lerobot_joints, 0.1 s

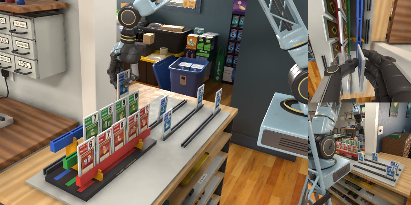R joints -11 29 5 97 -6 49 25, 739 174 279, 9 -1 -100, 99 -9 10, 0, tips 0 -12 175, 30 10 178, 0 10 178, -30 10 178. Torso joints 583. Base. Camera 92 1245 743, 39 -83 -40, -89 -45 5
{"j1.pos": -11.3, "j2.pos": 28.8, "j3.pos": 5.3, "j4.pos": 97.2, "j5.pos": -6.4, "j6.pos": 49.2, "j7.pos": 24.9, "grip.pos": 0, "thumb_x.pos": 0.0, "thumb_y.pos": -12.3, "thumb_z.pos": 175.4, "index_x.pos": 30.3, "index_y.pos": 10.4, "index_z.pos": 177.8, "middle_x.pos": 0.0, "middle_y.pos": 10.4, "middle_z.pos": 178.3, "ring_x.pos": -30.3, "ring_y.pos": 10.4, "ring_z.pos": 178.2, "t1.pos": 583.1, "forward.pos": 0.0, "left.pos": 0.0, "turn_left.pos": 0.0}

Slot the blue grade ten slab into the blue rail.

{"j1.pos": -11.2, "j2.pos": 28.8, "j3.pos": 5.3, "j4.pos": 97.6, "j5.pos": -6.4, "j6.pos": 48.6, "j7.pos": 24.8, "grip.pos": 0, "thumb_x.pos": 0.0, "thumb_y.pos": 16.5, "thumb_z.pos": 158.6, "index_x.pos": 30.3, "index_y.pos": -5.5, "index_z.pos": 169.8, "middle_x.pos": 0.0, "middle_y.pos": -8.6, "middle_z.pos": 169.3, "ring_x.pos": -30.3, "ring_y.pos": -7.1, "ring_z.pos": 170.3, "t1.pos": 583.1, "forward.pos": 0.0, "left.pos": 0.0, "turn_left.pos": 0.0}
